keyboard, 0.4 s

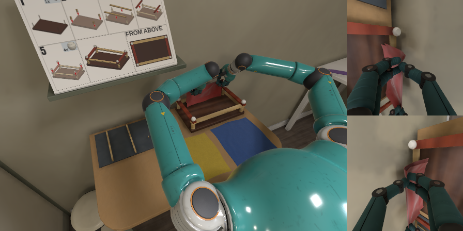R 242 553 859, -24 78 58, 32 63 -71, 0, tips 0 0 143, 12 11 146, -12 10 145. L 84 549 789, -25 76 59, -31 -64 70, 0, tips 0 -5 143, 12 -17 146, -12 -15 146. Base. Camera 719, -2 69 72, 100 3 0

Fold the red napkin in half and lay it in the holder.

R> a4 f14 w7 i1 j1 L> d1 f16
